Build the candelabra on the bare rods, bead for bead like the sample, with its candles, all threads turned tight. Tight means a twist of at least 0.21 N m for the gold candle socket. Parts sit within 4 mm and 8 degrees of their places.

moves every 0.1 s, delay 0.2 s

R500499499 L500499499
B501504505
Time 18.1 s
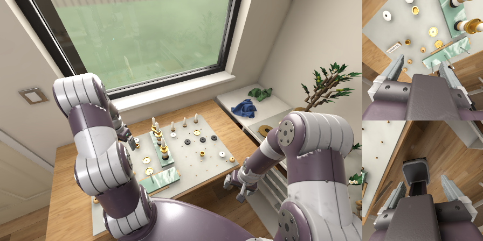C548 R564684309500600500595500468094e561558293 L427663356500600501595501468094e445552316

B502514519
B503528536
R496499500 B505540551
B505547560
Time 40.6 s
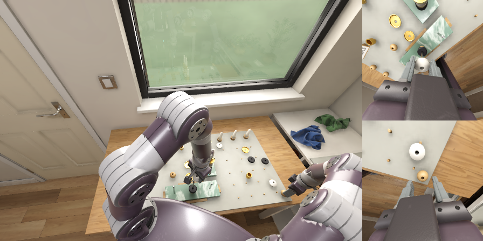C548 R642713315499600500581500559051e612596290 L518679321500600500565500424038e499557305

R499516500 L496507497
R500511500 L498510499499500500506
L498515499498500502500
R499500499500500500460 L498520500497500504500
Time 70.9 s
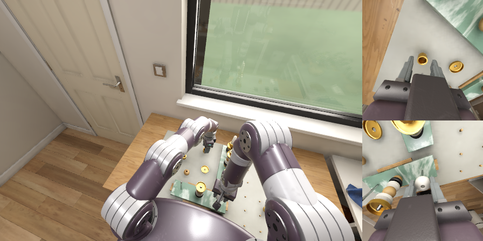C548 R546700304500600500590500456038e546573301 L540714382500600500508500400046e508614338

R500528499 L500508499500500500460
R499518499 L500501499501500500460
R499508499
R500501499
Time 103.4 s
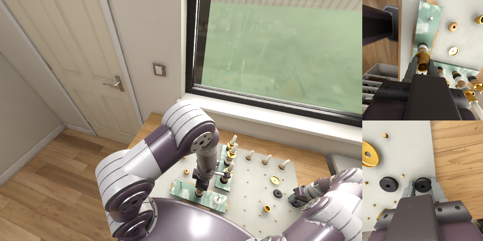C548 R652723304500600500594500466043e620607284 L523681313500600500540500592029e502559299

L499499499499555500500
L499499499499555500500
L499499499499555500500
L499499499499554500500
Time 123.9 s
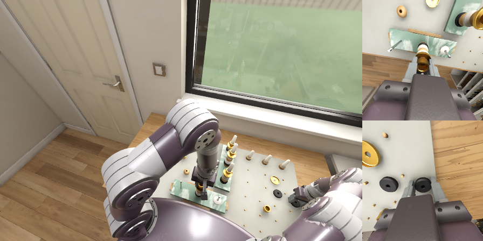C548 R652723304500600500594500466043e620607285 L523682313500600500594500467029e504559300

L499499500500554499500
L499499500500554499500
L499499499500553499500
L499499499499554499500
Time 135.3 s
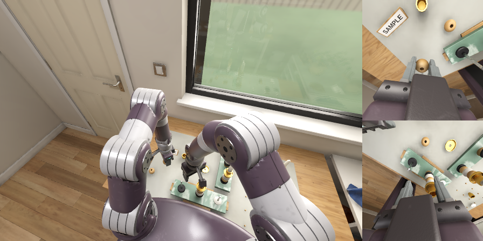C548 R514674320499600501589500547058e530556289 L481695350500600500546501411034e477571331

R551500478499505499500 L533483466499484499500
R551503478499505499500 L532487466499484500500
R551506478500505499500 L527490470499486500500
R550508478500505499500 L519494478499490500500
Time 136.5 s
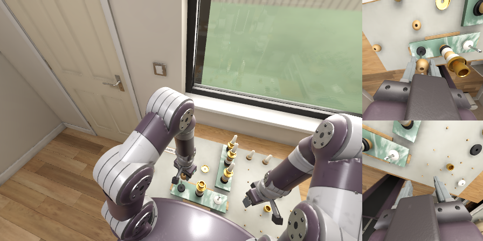C548 R579682293500600500597500524058e575555286 L504684325501600500578500438034e493559311

R548516483500505499500
R549518483500505499500
R548520482499506499500
R548521482499506499500
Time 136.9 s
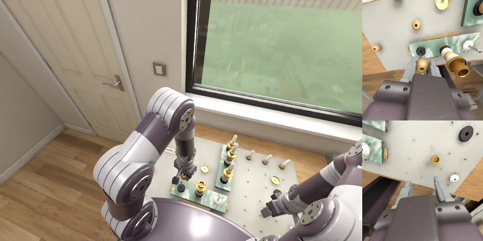C548 R599690285499600500599501517058e595563280 L504684325501600500578500438034e493559311

R548521483500505499500
R548523483500505499500
R543521485500506500500
R533516488500505500500
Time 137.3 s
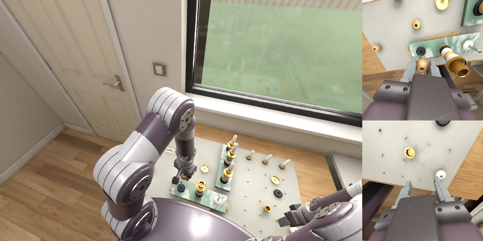C548 R620700277500600500600500509058e612573273 L504684325501600500578500438034e493559312

R522510493500503500500
R510504497
hold
hold
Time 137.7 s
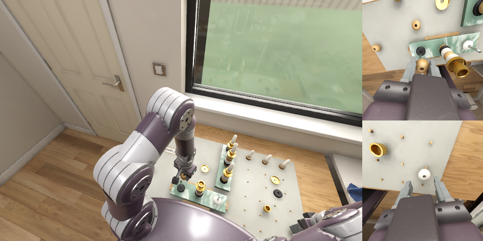C548 R633708272499600500600501502058e621582268 L504684325500600500578500438034e492559312

hold
hold
hold
hold
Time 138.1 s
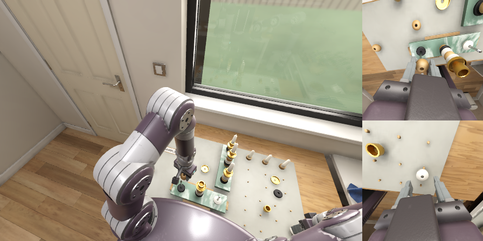C548 R634709272500600500600500502058e622582268 L504684325500600500578500438034e493559312

R497498500 L497500500
hold
hold
hold
R499510499 L493500495
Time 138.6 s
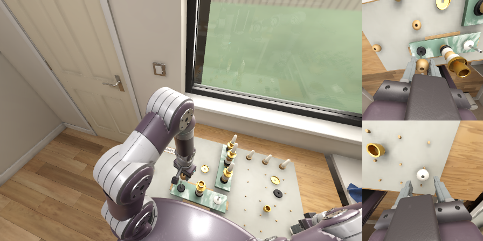C548 R634708272500600500600500502058e622582268 L503684325500600500578500438034e492559312

R499520499 L488501490
R499523499 L490503492
R499522499 L494505495
R498517500 L496507497
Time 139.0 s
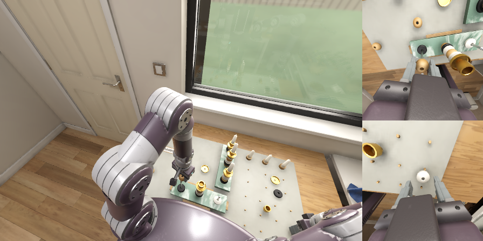C548 R634713272500600500600500502058e623587268 L501684323501600500578500438034e491559312

R499511500 L498509499499500501506
R499505500 L498516499498500502500
R499501499500500499460 L499522499497500503500
R499499500500500499460 L498525500493500505500
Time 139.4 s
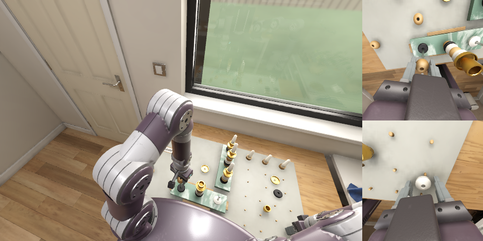C548 R634721272499600500600501502058e625594269 L500688322500600499578500438034e492562313

R499498500500500500460 L497523499490500508500
L497522499489500509500e509529511
R498499500500500500460 L498522500489500509500
R498499500500500500490 L498522500490500508500
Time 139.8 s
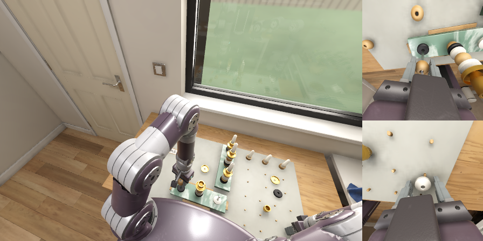C547 R634722272500600500600500502043e625595269 L499698322491599489579500438034e498572321

R499499500500500500490 L498522500493500506500
R499499499500500500490 L499520501497500502500
L499516501
L499508500
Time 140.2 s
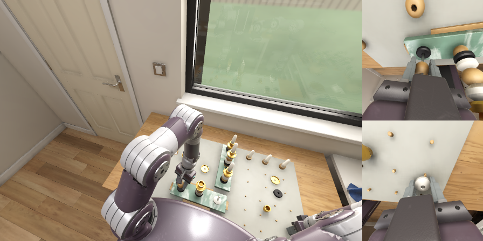C547 R634722272500600500600500502039e625595269 L499708322479594474579500438035e502586326

L499502500
R499499500
hold
hold
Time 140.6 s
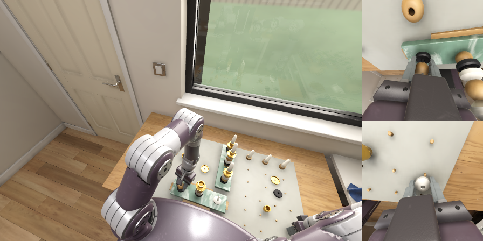C548 R634722272500600500600500502039e625595269 L499712322479594473579500438034e503590327

hold
L499499500500500500515
hold
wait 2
R497492501 L500496501502500499500
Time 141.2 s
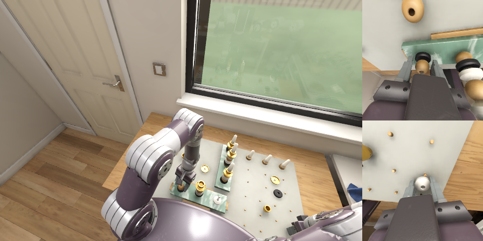C548 R634722272500600500600500502039e625595269 L499712322479594473579500438049e503590327

R493480503500499499500 L503489505506500496500
R483471508500497500500 L506482509510500492500
R470468515500495500500 L508476512513500490500
R462469520500494500500 L507473514514500489500
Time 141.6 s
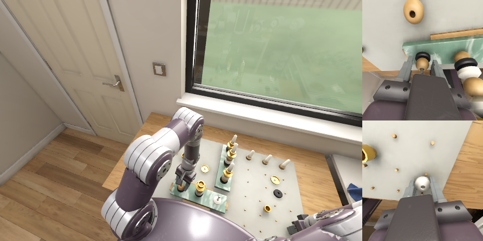C548 R633718273500600500600500503039e623591269 L500710323482596477579500438049e502587326

R458470522500494500500 L504471515513500490500
R456472522500494501500 L490478517509500493500
R456473521500494501500 L469492519
R456474521500494501500 L454504521
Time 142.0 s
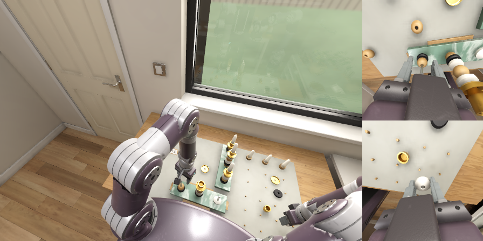C548 R618704282501600500599499511039e613577279 L503698329497600497579500438049e497573320

R455475521500495501500 L449510520
R454476520500495500500 L449512518500500500500
R453477519500494500500 L449512517
R453478519500494501500 L449512516500500500500
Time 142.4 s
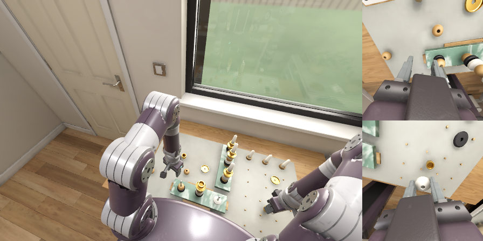C548 R600693291500600500598500519039e596565288 L486699338500600500579500438049e483572328

R453478519500495501500e473489503 L449513515e455517498
R453479519500495501500 L454512514e462516492
R453481519500494500500 L465508509
R453483519500494500500 L477505505e481508496
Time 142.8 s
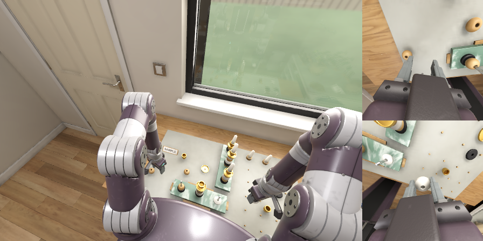C548 R579684300500600500596500527039e576557293 L464705344500600500579500438049e464579334

R452483519500494500500
R450485518500494500500 L498499500
R449487518500495501500 L500499499500500500500
R448490517500495501500 L500500499
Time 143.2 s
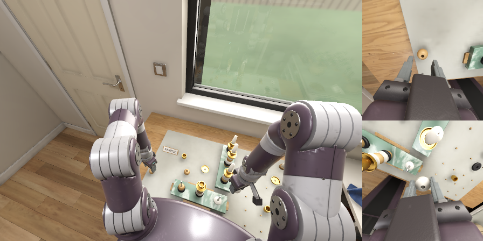C548 R559676308501600500593499536039e557551292 L454708347500600500579500438049e456582333

R447492516500494501500
R447494515500494502500
R447497514500494502500
R447501513500494501500
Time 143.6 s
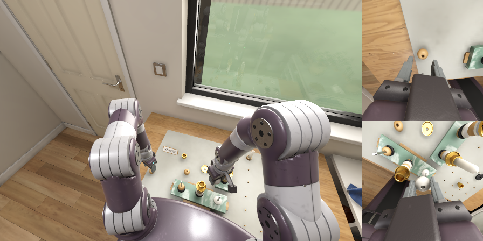C548 R536671316502600500590498543039e542549290 L454708348500600500579500438049e456582333

R447506512500494501500
R449514511500494501500
R453523509500494501500
R463526506501495501500 L501499499
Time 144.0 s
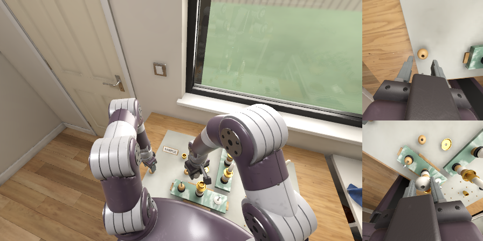C548 R512672322501600500586499551039e528554291 L454708348500600500579500438049e456582333

R477523503501497502500
R489517501
R496511500500499501500
R499505499
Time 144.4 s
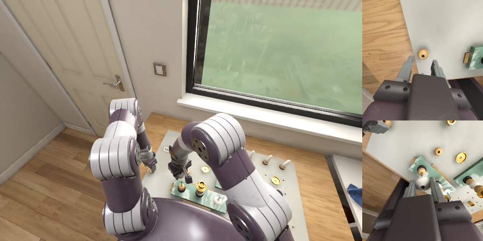C548 R497682325501600500582500557039e518565295 L454708347500600500579500438049e456582333

R499501499
hold
hold
hold
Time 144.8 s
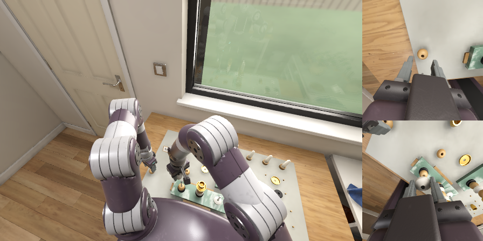C548 R495685325500600500582500558039e516567297 L454708347500600500579500438049e456582333

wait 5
R502500498 L502499499
R503500498
Re504503493
Re503503493 L501498498
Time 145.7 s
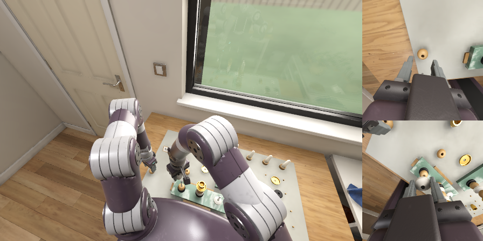C548 R495685325500600499582500558039e516567297 L454708347500600500579500438049e456582333

Re503503493
hold
hold
R506498491 L500510500
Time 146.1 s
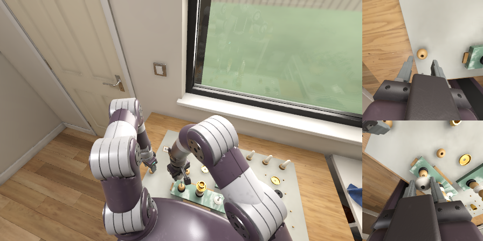C548 R496685325500600499582500558039e516567297 L454708347500600500579500438049e456582333

R510498484501500500500 L500520500
R509501487 L500523500
R506504492e500499500 L500522499e500523502
R503507496e498501501 L500517499e500519498
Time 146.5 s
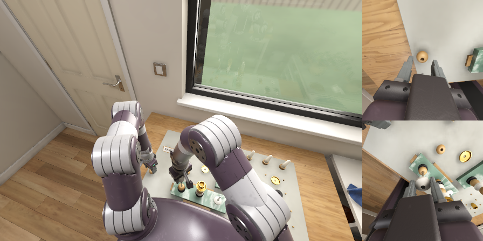C548 R498685321500600501582500558039e517566296 L454714348500600500579500438049e456587335

R501510498e498504503 L501510499e500512498
R500517498 L501505499
R500524499 L501501499501500500460
R501529499 L500499499500500500460
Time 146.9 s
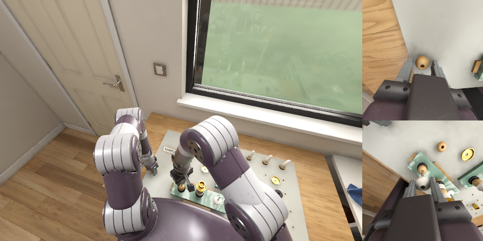C548 R499689320500600500582500558039e516567297 L454721348500600500579500438049e456594335

R501530499 L500499499500500500466
R501523499
R501514498
R501506498
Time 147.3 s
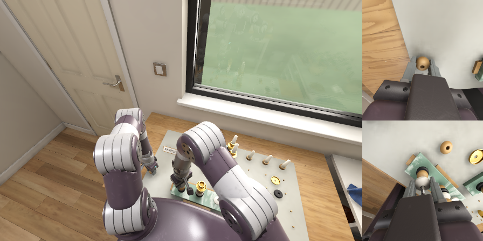C548 R499702320500600500582500558039e512577301 L454721348500600500579500438034e456595335

hold
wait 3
R501499499500500500515
hold
hold
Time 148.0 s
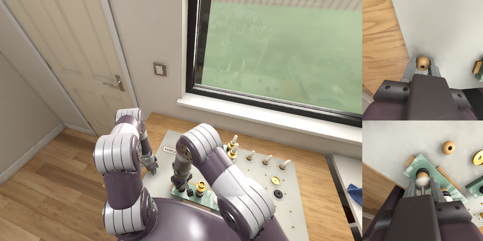C548 R499705320500600500582500558039e512581302 L454721347500600500579500438034e456595335

hold
R500492499 L502492499
R500479499 L503480498
R503466498500499500500 L510469494
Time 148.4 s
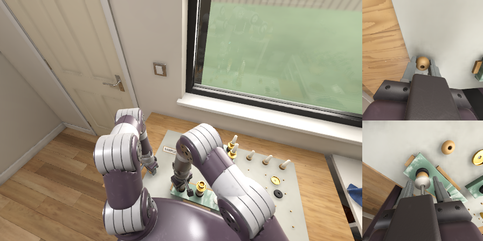C548 R499705320500600500582500558054e512581303 L454721348500600500579500438034e456595335

R508455497 L521462489
R517452496500498500500 L530461485
R527455496 L534463483
R536463496499498500500 L537466483
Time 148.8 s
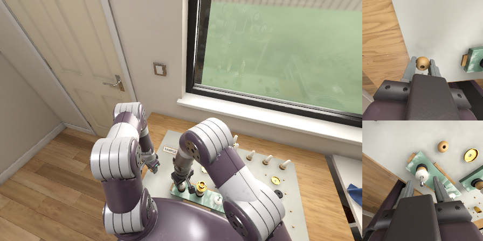C548 R501691320500600501581500559054e516569298 L459709345500600501579500438034e460583331

R543472495499498499500 L539469482
R549481494500498499500 L540473481499500500500e527477473
R552488494500498499500 L542476480
R554495494499498499500 L545479479
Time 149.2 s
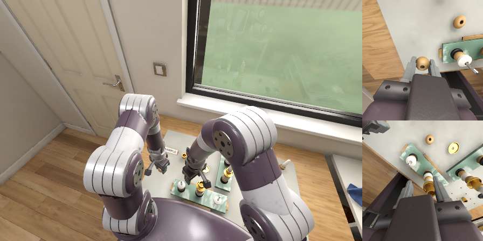C548 R515675319499600500579500561054e529554291 L474694338500600501579501438034e472569322

R554500495500498499500 L546484478
R554504496500498499500 L540490481
R554507496500498499500 L529496486
R553510496500498499500 L519499491
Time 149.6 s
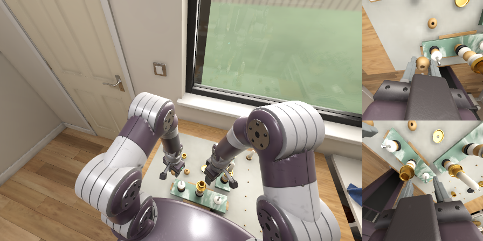C548 R537672317499600500577500563054e543550291 L493685330499600501579501438034e484562311

R552512496 L511500495
R551514496500498499507 L505499497
R552516497500498499500 L502499498500499500500
R551517497500498499500
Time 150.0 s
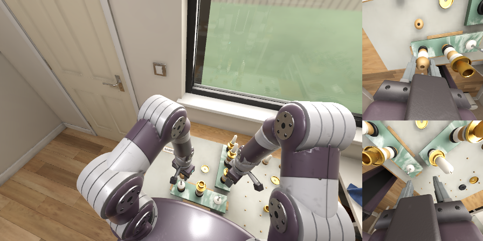C548 R560676316499600500576501566054e558552294 L502684325500600500579500438034e489561307

R551518497
R550519497500499498500
R550520498500498498500
R550522498500498499500
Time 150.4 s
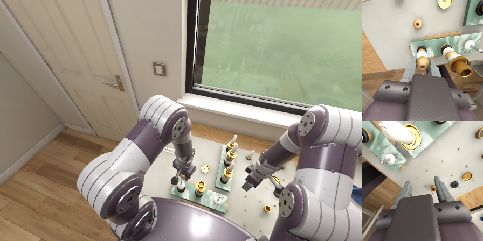C548 R582683315499600500574501568061e575559296 L503684325500600500579500439034e489561307

R549523498500498499500
R549523498
R548524499501498499500
R547525499
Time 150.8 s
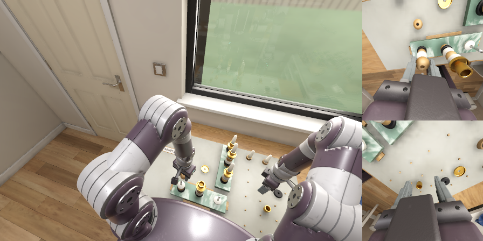C548 R604693314499600500571501570061e591569296 L503684325500600500579500439034e489561307

R547525499500498499500
R541523499
R531519499500498498500
R520512500
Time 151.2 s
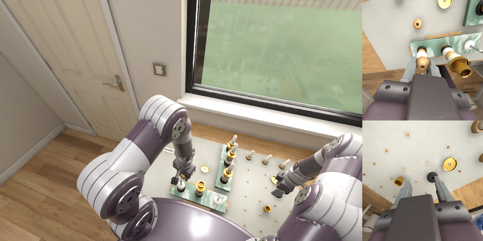C548 R625704314499600500569501572061e605582294 L503684325500600500579500439034e489561307

hold
R501500499
hold
hold
